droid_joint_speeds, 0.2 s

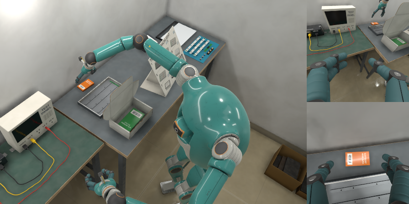R joints 106 80 -118 66 94 -56 157, 563 -615 108, 18 -38 -91, -83 -55 6, 117, tips 0 -68 145, 12 66 147, -12 66 147. L joints 66 53 -29 81 108 -66 41, 604 128 208, 22 -82 -53, -97 -26 0, 51, tips 0 35 146, 12 -34 146, -12 -34 146. Torso joints 454. Base. Camera 619 697 1386, -25 -60 -76, -95 29 9

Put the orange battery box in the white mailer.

[-0.42, -0.25, 0.18, -0.53, 0.40, 0.09, -0.42, 0.07, 0.000, 0.000, 0.000, 0.000, 0.000, 0.000, 0.000, 0.000, 0.000, 0.00, 0.00, 0.00, 0.00, 0.00, 0.00, 0.00, 0.59, 0.000, 0.000, 0.000, 0.000, 0.000, 0.000, 0.000, 0.000, 0.000, 0.000, 0.000, 0.000, 0.00]
